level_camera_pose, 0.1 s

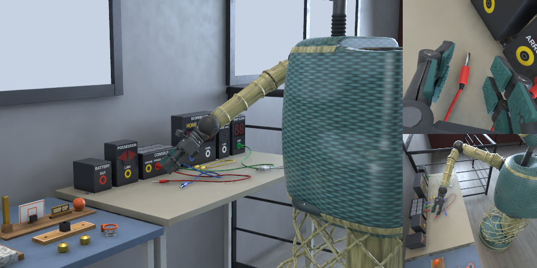R -139 444 2046, -72 67 -17, -22 0 97, 49. Base. Camera 515, 0 15 99, 100 0 0
R465611762428567483478500597049 B500500500

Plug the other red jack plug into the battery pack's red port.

R463617761428567482477500597030
